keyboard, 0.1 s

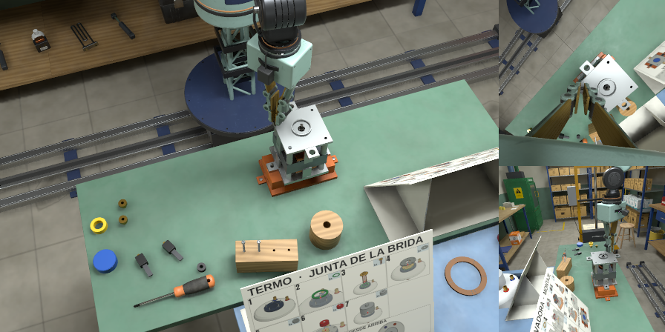R 38 1065 823, -1 100 -1, 80 0 -59, 7. Base. Camera 1286, -2 85 53, 100 3 0

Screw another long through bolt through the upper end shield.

> d1 e9 x7
